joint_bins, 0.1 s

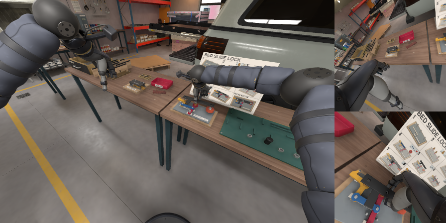R joints 108 28 -114 77 72 -77 88, 679 -219 64, -4 -1 -100, 80 -60 -2, 25, tips 16 27 124, 24 66 125, 7 66 125, -10 43 56, -22 42 51. L joints 99 43 -64 98 71 -99 49, 574 203 248, 0 0 -100, -100 0 0, 96, tips 15 12 123, 21 -106 124, 4 -106 125, -13 -107 122, -28 -104 102. Torso joints 620. Base. Camera 135 -5 452, 75 -5 -66, -6 -100 0

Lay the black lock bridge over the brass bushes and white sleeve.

128 128 128 128 128 128 129 27 128 128 128 128 128 128 128 128 128 128 128 128 128 128 128 128 128 128 128 128 128 128 255 128 128 128 128 128 128 128 128 128 128 128 128 128 128 128 128 128 128 128
